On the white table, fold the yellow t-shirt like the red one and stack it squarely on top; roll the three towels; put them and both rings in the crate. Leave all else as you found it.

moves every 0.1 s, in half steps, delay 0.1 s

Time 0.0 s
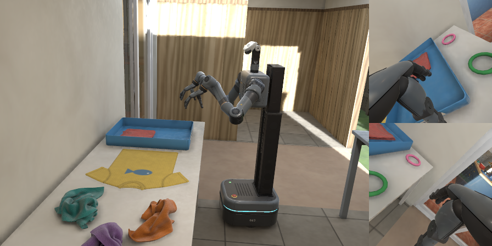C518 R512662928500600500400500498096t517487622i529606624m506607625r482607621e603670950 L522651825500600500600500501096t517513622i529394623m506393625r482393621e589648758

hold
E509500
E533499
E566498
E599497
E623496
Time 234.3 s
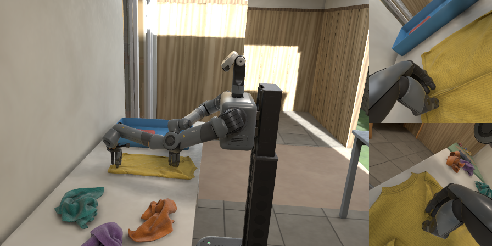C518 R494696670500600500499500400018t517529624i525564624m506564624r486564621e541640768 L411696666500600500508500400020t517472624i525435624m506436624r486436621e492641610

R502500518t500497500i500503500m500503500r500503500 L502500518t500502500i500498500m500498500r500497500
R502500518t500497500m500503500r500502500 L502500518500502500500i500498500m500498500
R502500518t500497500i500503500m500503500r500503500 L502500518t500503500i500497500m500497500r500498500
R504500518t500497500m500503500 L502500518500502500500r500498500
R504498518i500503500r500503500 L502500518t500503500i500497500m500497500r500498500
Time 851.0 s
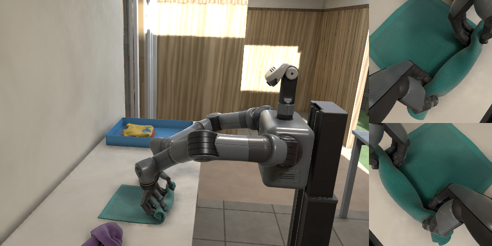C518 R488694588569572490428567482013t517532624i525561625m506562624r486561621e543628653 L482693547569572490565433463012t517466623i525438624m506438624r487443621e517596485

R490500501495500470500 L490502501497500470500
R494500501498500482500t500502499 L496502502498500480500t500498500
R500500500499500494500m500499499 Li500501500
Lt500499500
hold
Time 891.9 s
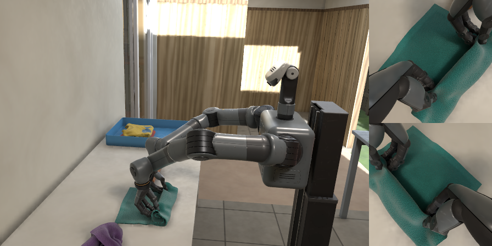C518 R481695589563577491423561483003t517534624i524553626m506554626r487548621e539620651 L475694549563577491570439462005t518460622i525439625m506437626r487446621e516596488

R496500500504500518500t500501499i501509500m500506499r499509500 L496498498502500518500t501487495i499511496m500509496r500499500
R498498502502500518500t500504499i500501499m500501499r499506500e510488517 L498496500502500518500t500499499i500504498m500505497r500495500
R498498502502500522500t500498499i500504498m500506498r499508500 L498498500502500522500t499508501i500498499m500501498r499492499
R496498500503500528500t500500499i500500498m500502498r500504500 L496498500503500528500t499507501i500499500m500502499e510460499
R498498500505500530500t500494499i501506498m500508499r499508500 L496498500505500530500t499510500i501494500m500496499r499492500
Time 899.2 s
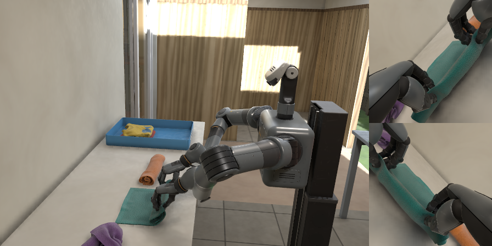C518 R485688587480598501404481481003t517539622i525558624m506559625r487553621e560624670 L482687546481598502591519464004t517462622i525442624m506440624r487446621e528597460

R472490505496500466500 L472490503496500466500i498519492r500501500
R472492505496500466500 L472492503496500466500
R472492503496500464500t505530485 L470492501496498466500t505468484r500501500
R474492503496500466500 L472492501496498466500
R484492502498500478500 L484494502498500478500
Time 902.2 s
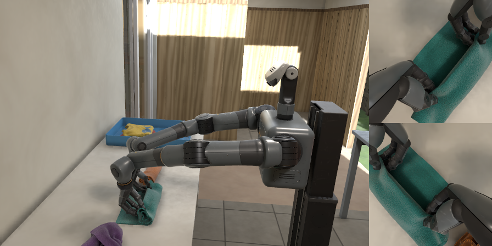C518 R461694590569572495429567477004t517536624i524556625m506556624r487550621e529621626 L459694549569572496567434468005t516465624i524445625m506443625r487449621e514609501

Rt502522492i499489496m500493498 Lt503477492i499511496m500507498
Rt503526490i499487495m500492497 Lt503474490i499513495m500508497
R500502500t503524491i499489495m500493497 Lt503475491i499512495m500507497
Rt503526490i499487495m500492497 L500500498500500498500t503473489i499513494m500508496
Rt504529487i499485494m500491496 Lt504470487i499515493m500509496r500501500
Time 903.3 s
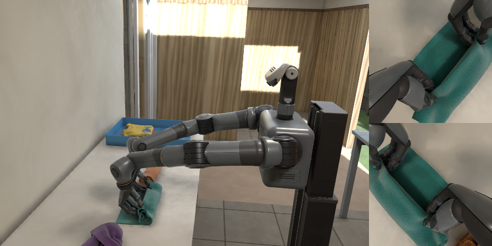C518 R461695590568573495428566477002t517536624i524555625m506555625r487549621e529622626 L458694550569573496568434468004t516464624i524445625m506444625r487450621e514609501

R490506503501500510500 L490506501499500510500
R488500503502500516500t504531486i499485493m500491496r500502500e507488531 L490502501502500516500t504469486i499516493m500509496r500499500e500478486
R490494503502500522500t502517494i499492497m500495498r500504500 L490496499502500522500t502483494i499508497m500505498r500497500
R494492503503500528500t500499499i500504500m500504499r499511500 L494494499501500526500t501501498i500496499m500496499r499494499
R496494502503500528500t500500499i500502500m500500499r500505500 L496494498501500528500t501499499i500498499m500501499
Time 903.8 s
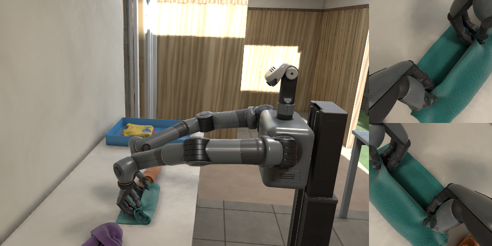C518 R458696591559581496421557478003t517536624i524556625m506556625r487551621e530620632 L455695550559581496576443467004t516464624i524444625m506443625r487448621e514605498

R496496502501500528500t500496499i500505499m500505499r499508500 L496496500503500530500t500504499i500495499m500496499r499491500
R496496500501500528500t500499499i500501499m500502499r500502500 L496496500503500530500m500498500r500494500
R496496500501500526500t500494499i501507499m500508499r499507500 L496496500503500526500t500508500i501492500m500491500r499491500
R496496500501500524500t500496500i500504500m500503500r500503500 L496496502502500522500t500505500i500496500m500497500r500497500e504466502
R496496500500500520500t500490500i501507500m500506501r499508500 L496498502502500520500t500508500i501494500m500494500r499493500
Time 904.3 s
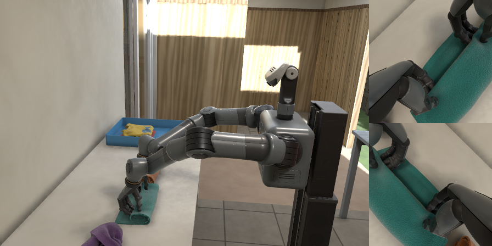C518 R456695591536593498409535479014t517532623i525562624m506562624r486560621e535618645 L453694550536593497588465467016t517469623i525437624m506437625r486438621e516594491

R496498502502500518500t500489500i501509500m500509500r499510500 L496498502502500520500t500508500i501493500m500492500r499491500e504480498
R498500500502500514500t500492500m500508500r499510500 L500498500501500512500
hold
Rr500502500
hold
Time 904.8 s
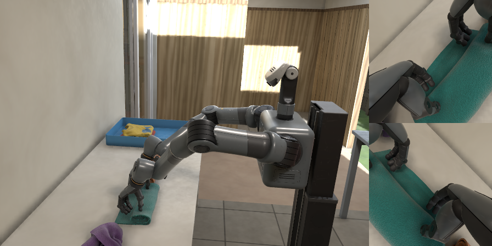C518 R455695591523597499405522479036t517520623i526573624m506573624r485573621e538618650 L452693550524597498591477466036t517479623i526427624m506427625r485427621e517589491

hold
hold
R502488500500500504500m500501500r500501500e503488506 L502490498499500506500i500499500m500499500r500499500e503498488
R504476498501498508500 L504478498499498510500t500501500e507490475
R504472498501498512500 L508474497501498512500e509490471
R504474498501498512500t500499500i500501500m500501500r500501500 L508474497501498512500t500501500i500499500m500499500r500499500e509490473
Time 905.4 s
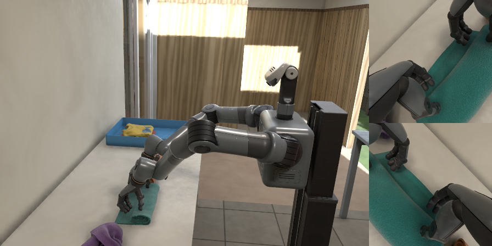C518 R455692591520598499404520478037t517520623i526574624m506574624r485574621e539616651 L452691550520598498592481467037t517480623i526426624m506426625r485426621e517588488

R502474498501498510500 L508474497501498510500
R504476496499498512500t500497500i500504500m500503500r500503500 L508476497501498510500t500503500i500497500m500497500r500497500
R520486496500498516500t500497500m500503500 L522488496502498514500t500504500i500497500m500497500r500497500
R538496496502500520500t500497500m500503500r500503500 L538496494500500520500t500503500
R548502495502500522500t500495500i500504500m500504500r500504500 L548500495500500522500t500504500i500496500m500496500r500496500
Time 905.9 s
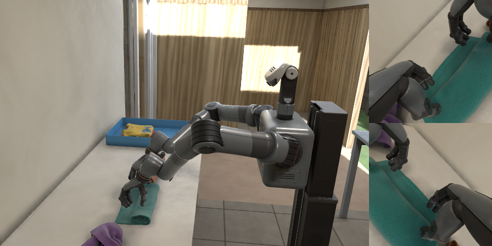C518 R457686590508600499403508477043t517517623i526577624m506576624r485577621e542614656 L455686549509600499595492468043t517483623i526424624m506423625r485424621e520586480

R548504495500500522500t500497500i500502500m500503500r500503500 L548502495502500522500t500502500i500498500m500498500r500497500
R546504495500500522500t500495500i500505500m500505500r500505500 L546504493502500522500t500506500i501495500m500495500r499494500
R542504495502500522500t500498500i500502500m500502500r500502500 L542504495500500522500t500502500i500498500m500498500r500498500e512522466
R530508497503500524500t500495500i500505500m500505500r500505500 L530510497501500524500t500506500i501495500m500495500r500495500e506528479
R516514498501500526500t500498500i500502500m500502500r500502500 L518514498501502526500t500502500i500498500m500498500r500499500e502536486
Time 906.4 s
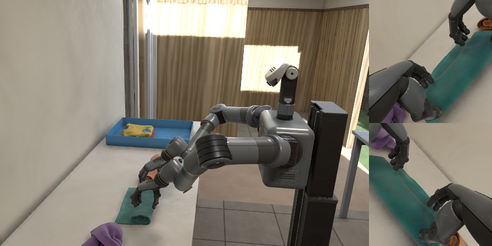C518 R468687589487599501403488477053t517512623i527582624m506582624r484582621e552620665 L466686548487599500594512469053t516488623i527419624m506418625r484418621e524593468

R508518499501500526500t500495500i500505500m500505500r500505500 L510518499501502528500t500505500i500495500m500495500r500495500e501542488
R508520499501498526500t500498500i500501500m500501500r500501500 L508518499501500528500t500502500i500498500m500498500r500498500e499542492
R508518499501498528500t500495500i500505500m500505500r500505500e523536504 L510518499501500528500t500505500i500495500m500495500r500495500e496540500
R510518499503500526500t500498500i500501500m500501500r500501500 L510516499501500526500t500502500i500498500m500499500r500499500
R508518499502500518500i500501500m500501500r500501500 L506518499500500516500m500499500r500499500
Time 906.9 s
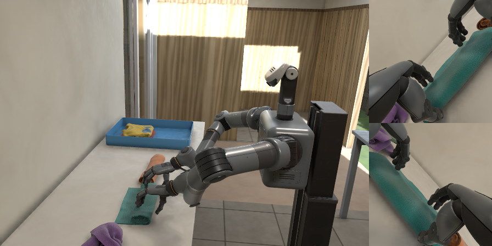C518 R470690588466594501409467476062t516508623i527586624m506586624r484586621e559630667 L469689547465594501589534469062t516492623i527414624m506414625r484414621e524603465

R502518500501500510500t500502500i500498500m500498500r500498500 L504520500501500508500t501499500i500501500r500502500
R500520500 L502520500500500504500t501494500i500503500m500501499
R500518500500500502500t500504500i500496500m500497500r500498500 L500518500500502502500t500497500m500502500r500502500
R500512502t500504500m500499500r500496500 L498512500t500495500i500503500r500504500
R496506502t501511500i499493500m500497500r501493500 L498506500500500498500t500487499i499508500m500505500r501506500
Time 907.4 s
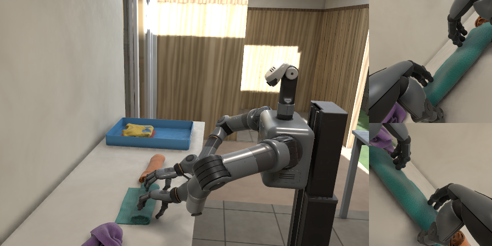C518 R471695588454589502413456476061t516508623i527585624m506586624r484586621e561636666 L470694547454589502584544469060t517490623i527415624m506413624r484414621e523609466

R494506501500500498500t502522498i499488500m500494500r501493500 L494508501t502477497i499514499m500508499
R492506501500500496500t502524496i499486499m500492499r500495500 L492506501500500496500t502474495i499516498m500510498r501506500
R494504501500500496500t502528493i499482497m500488498r501494500 L494504501t502476494i499516497m500511498r501508500
R496502500500500496500t501515496i499488498m500490499r501492500 L496500500500500496500t500490498i499510499m500509500r501510500
R498502500499500494500t500506499i499492499m500492500r501491500 L498502500500500496500t500499501r501509500
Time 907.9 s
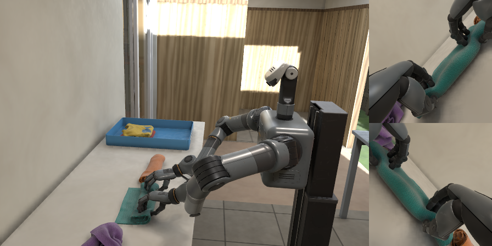C518 R470697589456590502412458476021t518535620i526569623m506576624r485577621e560636666 L468696547456590502585542469019t518463619i526431623m506425623r485423621e523609467

R496504500i499493499m500494500r501491500 L496504500500500496500t500499501i499507499m500505500r501507500
R496504500500500502500t500501501 L496506500500500502500m500505499r501506500
R496504502501500508500t500504499i499492498m500495499r500495500 L496504498501500508500t500494498i499508498m500505499r500505500
R496506502502500514500t501512496i499489497m500494499r500496500 L496506498501500512500t501486495i499512497m500507499e498512504
R496506502502500518500t501516494i499487496m500493498 L496506498500500516500t501483493i499514496m500507498r500503500
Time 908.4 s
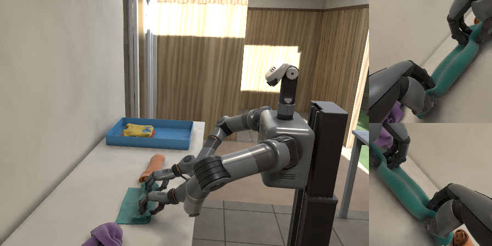C518 R469697588456590502413458476013t518537621i525565623m506568623r486566621e560637665 L468696548456590502585543468014t518463621i525434623m506432623r486434621e523610467

R496506502500500520500t502520491i499484495m500492498r500497500 L498508500500500520500t502480492i499516496m500508498r500503500
R498508502500500520500t502521491i499483495m500492498 L498508498500498522500t502480491i499517495m500509498r500503500
R498506502502500514500r500497499 L498506498500498516500t502480491m500509497r500503500
Rt502519492i499482494m500492497r500497499 Lt502481492i499518494m500509497r500504499
Rt501516493i499483494m500492497r500496499 L498504498500500500500t501484494i499516495r500504499
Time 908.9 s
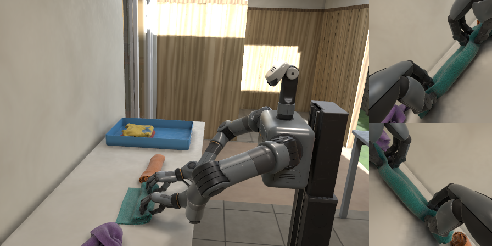C518 R469697588442581502421444476007t519541620i525564624m506565624r486563621e563642664 L467696548442581503577556469008t518459620i525436624m506435624r486437622e522616469

Rt501512496i499485496m500493498 Lt501487496i499514496m500508498
Rt500509497i499487496m500494498 Lt500490496i499513496m500507498r500504500
Rt500507498i499489497m500495499r500497500 Lt500492498i499511497m500506498
Rt500507498 Lt500494498
Rt501517493i499484494m500492497 Lt501484494i499516495m500509497r500503499
Rt503525488i498479492m500490496 Lt502475488i498521492m500511496
R506496501499500494500 L506498495499500492500
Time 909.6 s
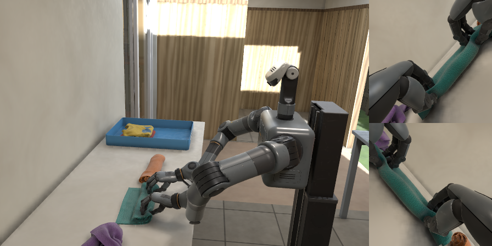C518 R469697588442581502421444476007t518540621i525564625m506563624r486559621e563643664 L467696548442581503577556469008t519460621i525436625m506436625r486440622e523616469

R518488498500500484500e495474513 L517488494498500482500e503468488
R526482497500500478500t503524488m500490496r500498500e492464515 L525482493498500478500t502476488i498521492m500511496r500503499
R530478497499500476500t503525488i498479492 L527480493498500478500t502475488
R530480495500502480500m500490496r500497499 L528480495500500480500i498521492
R528484495500502484500i498479492 L526482497500500484500i498521492m500511495r500503500
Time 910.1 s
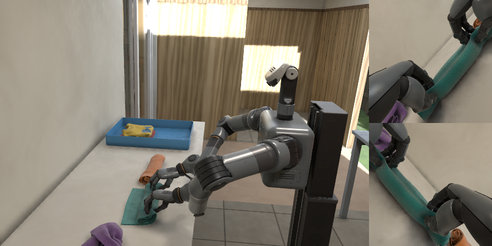C518 R475694588455590502413457476006t518540621i525563625m506562624r486558622e562636667 L473693547455589502585543468006t519460621i525437625m506437625r486442621e524609466

R526488497498502486500t503526487m500490496 L524488495498502486500t503474487i498522492
R526488497498502486500i498479492r500498500 L524488495498502486500
R528488495498502486500t503527487 L524490495498502486500t503473487r500502499
R528488495500502486500 L524488495498502486500m500511496r500502499
R526488495500502486500m500490496 L526488497498502486500t503472486e507474491
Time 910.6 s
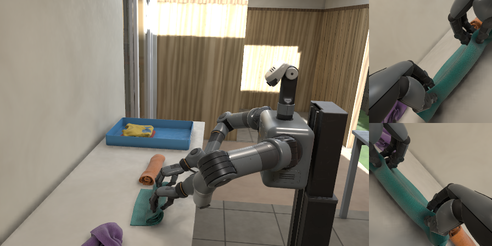C518 R482691587468595501407469478005t518539622i525562625m506561624r487557621e562632669 L480690546468595502589531467006t519461622i525438625m506438624r487443621e526603461

R526490495498502484500t503528486i498479491r500498499 L524488495498500484500e507472493
R520488498498502478500 L516488498498500478500i498522491m500511495r500502500e506468497
R510486499499502472500 L508488499497502470500e506460499
R504486500499502468500 L504488500498502466500e505454506
R504488498496500466500i498479492 L502488498498502466500t503470485r500502499e503454512
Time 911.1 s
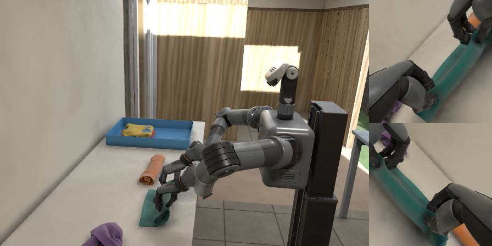C518 R488688586487599501403488480005t518539622i525561625m506560624r487556621e560626670 L485687545488599500593511465006t519462622i525439625m506439624r487444622e528595460

R506486497496500464500 L502486498496502466500
R506486499496502464500e475462489 L502488500496500466500
R494492501497502468500t504529485i498479491m500490496r500498500e474468487 L492494501497500468500
R478498502497502470500 L476498503497502470500m500510496
R468502503497502470500 L466502504497502470500
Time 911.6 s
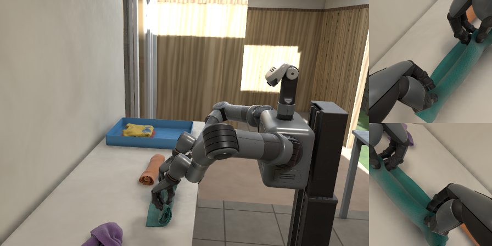C518 R489685586515599498403515481005t518539622i525560625m506560624r487555621e554617668 L486685545515599498592485464006t519462623i525440625m506440624r487445621e528583465

R466504506497502472500t504530485 L464504504497500472500
R468504505497502472500 L464502504497500472500r500501500
R470502503497502472500 L466502504497500472500m500510496
R468504503497500474500 L470508503497502472500
R468512503497500474500 L472514503497502474500t503468484
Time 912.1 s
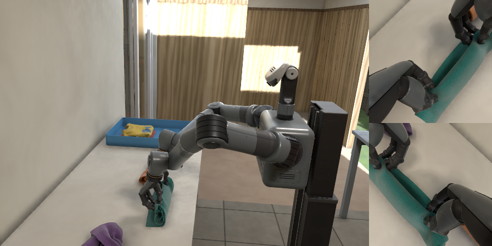C518 R481686587543590495411542482004t518538622i525560625m506559624r487554621e546615660 L476685546543590496584459464006t518463623i525441624m506441624r487446621e523580478

R468514503497500476500 L470514503497500474500
R470514505497500476500 L470514503497500476500
R470514505497500476500 L470514505497500476500e478548543
R470514505497500476500 L470514505495500476500e480550553
R470516505498500480500 L470516503496500478500
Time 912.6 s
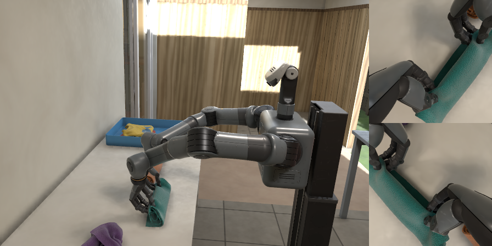C518 R473689588563577493423561480004t517539622i525559625m506559624r487554621e537618648 L469688547562578494572440465005t518463623i525442624m506442624r487446621e517593486

R472518505498500484500 L472518503498500484500
R474520503500500486500r500499500 L472518503498500486500
R474518503501500488500 L474518503498500486500
R482512504499500492500 L484514502
Lr500501500
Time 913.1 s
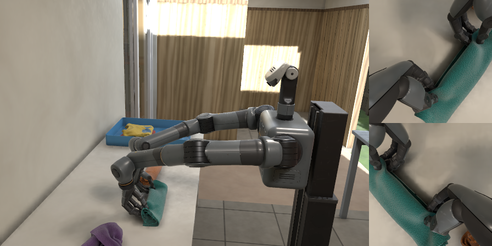C518 R466694589573567492433571479004t517539622i525559624m506559624r487554621e530622631 L462693548574567492561429466005t518463623i525442624m506442624r487446621e514608501

Li498519492
hold
hold
R500502500 L498500498500500498500
hold
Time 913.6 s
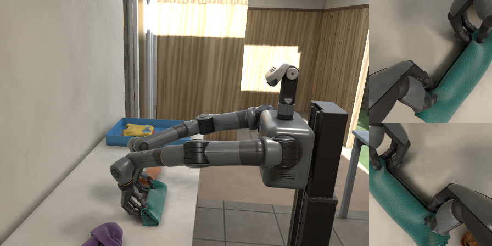C518 R466694589574567492433571479004t517539622i525559624m506559624r487554621e530623628 L462693548574567492562429466005t518464623i524442624m506442624r487447621e514609502

hold
hold
R504502500502500514500 L504502500500500514500
R508506501505500528500e522488576 L510506499501500528500
R514506500503500532500e527482580 L516506496503500532500
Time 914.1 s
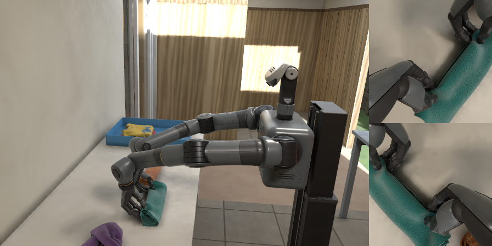C518 R466695589569572493428567480004t517539622i525559625m506559624r487554621e530622631 L462694548569572492566433466005t518463623i524442624m506442624r487447621e514608500

R518504498503500530500e527488567 L518506496503502530500t503467484e509444455
R524506499503500524500i498479491 L522506498503502524500m500510496
R528506499502500516500m500490496 L528506499502500516500
R530506501501500512500 L534506498501500512500i498521491
R532504501501500510500 L534506498501500510500
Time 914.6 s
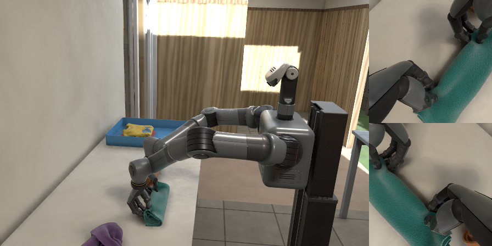C518 R471696589551586495415550481004t517540622i525560625m506559624r487555622e537619648 L467695548551586494579450464005t518462623i525441625m506441625r487447621e516594489

R534506498501500510500 L534506498501500510500
R534506498501500510500r500498499 L534508498501500510500m500511495
R534506500501500510500 L534508496501500512500
R532506503501500510500 L534508498501500510500
R526508513501500508500 L529508511499500508500e503494494
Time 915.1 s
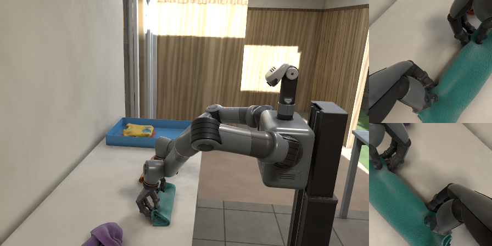C518 R479696588542591496410540482003t517540622i525560625m506560625r487555622e543618657 L475695548542591496584460463005t518462623i525441625m506441625r487447621e519585485

R521508526501500506500 L521508524499500506500
R516508533500500504500 L517510530500500504500
R514508537502500504500 L516508533500500504500
R514508537502500504500 L516508533
R516506536502500504500 L516508533500500504500
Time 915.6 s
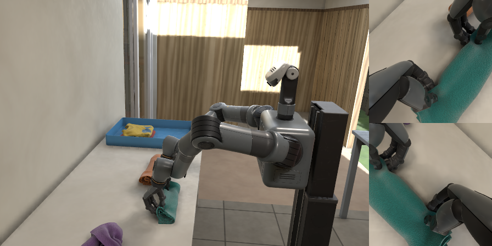C518 R484696594536593496408535481003t518541622i525561625m506560625r487555622e550617664 L480695554537593496586464463005t518462623i525440625m506441625r487447621e519584486

R516506536e527490523 L516508533500500504500
R514508535500500504500e522486520 L515508531498500504500
R509508523e515494512 L508510519
L503510508500500502500
R499508506
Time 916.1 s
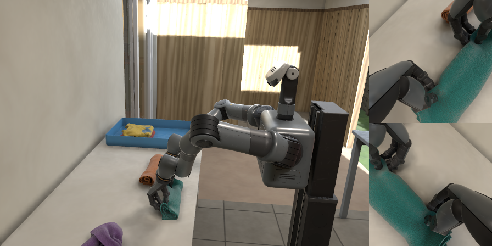C518 R487696601533594496407532481003t518541622i525561625m506560625r487555622e556615669 L483694561534594496587467463005t518462623i525440625m506441625r487447621e518584489

hold
hold
R501506532502502500500 L501508528
R504506558 L504508554498502500500
R506508572 L505508568e489514551
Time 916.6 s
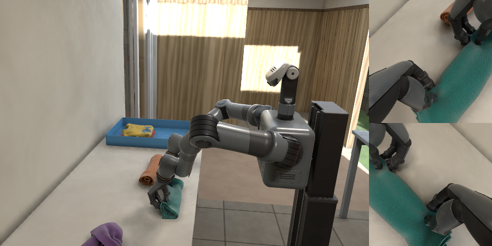C518 R488696604533594496407532482003t518541622i525561625m506560625r487555622e557614670 L483695564534594497587467463005t518462623i525440625m506441625r487447621e518584490

R508508574 L506508570e492512553
R508506572 L505508568e494514553
R506506570502502498500 L505508566e495516549
R506506570 L505508566500502500500e496520553
R506506572 L505508566e497520551
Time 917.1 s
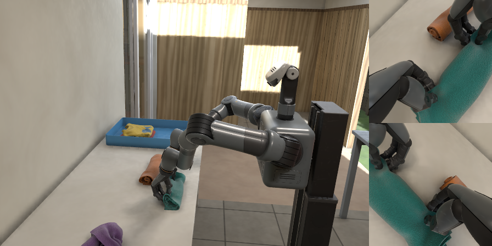C518 R490696621534594496407533483003t518541622i525561625m506560625r487555622e566610676 L485695581534594496587467462005t518462623i525440625m506441625r487447621e516587503

R506506574 L505508568e499522550
R506506572500502500500 L505508568e502524552
R508506572 L505508568e504524556
R508506570 L505508568
R506506572502502500500 L507508568500502500500
